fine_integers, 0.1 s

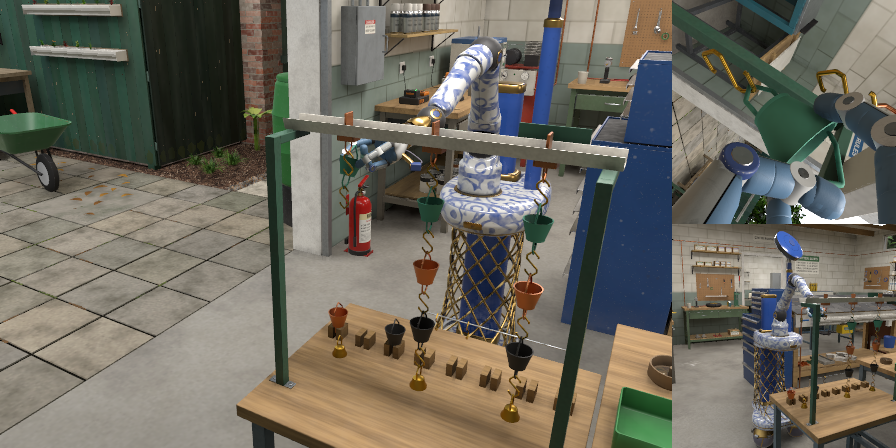R 739 -118 555, 85 -41 -32, 28 -16 95, 48, tips 0 29 102, 31 14 149, -32 12 148. Base. Camera 1873 475 910, -81 -46 -37, -49 87 0
73887,-11825,55468,16851,10277,7714,4835,0,2850,10238,3135,1398,14888,-3150,1194,14835,0,0,0

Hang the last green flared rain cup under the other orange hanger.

74536,-12030,54335,17178,11136,6418,3340,0,2838,10219,1669,1172,14551,-1623,1011,14476,13,5,0
